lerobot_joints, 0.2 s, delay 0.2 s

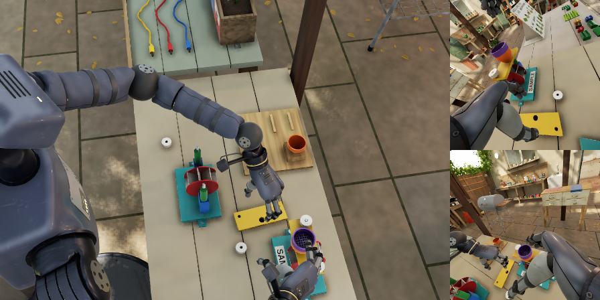R joints 17 80 -28 116 -84 26 -140, 500 -263 303, 7 76 -64, 100 -9 0, 96, tips 15 -12 123, 21 106 124, 4 106 125, -13 107 122, -28 104 102. L joints 62 14 -80 67 88 -51 -31, 550 -57 115, -12 -4 -99, -27 96 -1, 74, tips 15 -2 124, 23 -92 125, 6 -91 125, -10 -40 66, -22 -39 60. Torso joints 791. Base. Camera 189 -553 1403, 23 46 -86, 91 -41 2
{"right_j1.pos": 16.7, "right_j2.pos": 80.3, "right_j3.pos": -28.4, "right_j4.pos": 115.7, "right_j5.pos": -83.6, "right_j6.pos": 26.4, "right_j7.pos": -140.0, "right_grip.pos": 100, "right_thumb_x.pos": 15.0, "right_thumb_y.pos": -12.1, "right_thumb_z.pos": 123.1, "right_index_x.pos": 21.1, "right_index_y.pos": 105.7, "right_index_z.pos": 124.2, "right_middle_x.pos": 4.0, "right_middle_y.pos": 106.3, "right_middle_z.pos": 125.3, "right_ring_x.pos": -12.5, "right_ring_y.pos": 106.7, "right_ring_z.pos": 121.6, "right_little_x.pos": -28.1, "right_little_y.pos": 104.4, "right_little_z.pos": 102.2, "left_j1.pos": 61.6, "left_j2.pos": 13.9, "left_j3.pos": -79.9, "left_j4.pos": 66.5, "left_j5.pos": 88.3, "left_j6.pos": -50.8, "left_j7.pos": -30.6, "left_grip.pos": 77, "left_thumb_x.pos": 14.7, "left_thumb_y.pos": -2.3, "left_thumb_z.pos": 124.3, "left_index_x.pos": 23.3, "left_index_y.pos": -91.7, "left_index_z.pos": 124.9, "left_middle_x.pos": 6.4, "left_middle_y.pos": -91.2, "left_middle_z.pos": 125.0, "left_ring_x.pos": -9.9, "left_ring_y.pos": -40.2, "left_ring_z.pos": 66.4, "left_little_x.pos": -21.7, "left_little_y.pos": -39.2, "left_little_z.pos": 60.1, "t1.pos": 791.5, "forward.pos": 0.0, "left.pos": 0.0, "turn_left.pos": 0.0}

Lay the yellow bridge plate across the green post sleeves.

{"right_j1.pos": 16.7, "right_j2.pos": 80.3, "right_j3.pos": -28.4, "right_j4.pos": 115.7, "right_j5.pos": -83.6, "right_j6.pos": 26.5, "right_j7.pos": -140.1, "right_grip.pos": 100, "right_thumb_x.pos": 14.9, "right_thumb_y.pos": -12.0, "right_thumb_z.pos": 123.1, "right_index_x.pos": 21.1, "right_index_y.pos": 105.6, "right_index_z.pos": 124.3, "right_middle_x.pos": 3.9, "right_middle_y.pos": 106.3, "right_middle_z.pos": 125.3, "right_ring_x.pos": -12.6, "right_ring_y.pos": 106.7, "right_ring_z.pos": 121.6, "right_little_x.pos": -28.2, "right_little_y.pos": 104.3, "right_little_z.pos": 102.2, "left_j1.pos": 59.4, "left_j2.pos": 9.6, "left_j3.pos": -78.0, "left_j4.pos": 56.5, "left_j5.pos": 93.6, "left_j6.pos": -55.9, "left_j7.pos": -56.6, "left_grip.pos": 78, "left_thumb_x.pos": 15.0, "left_thumb_y.pos": -2.4, "left_thumb_z.pos": 123.7, "left_index_x.pos": 23.3, "left_index_y.pos": -91.7, "left_index_z.pos": 124.9, "left_middle_x.pos": 6.3, "left_middle_y.pos": -91.3, "left_middle_z.pos": 125.0, "left_ring_x.pos": -10.0, "left_ring_y.pos": -40.2, "left_ring_z.pos": 66.5, "left_little_x.pos": -21.5, "left_little_y.pos": -39.2, "left_little_z.pos": 60.2, "t1.pos": 791.5, "forward.pos": 0.2, "left.pos": 0.0, "turn_left.pos": 0.0}
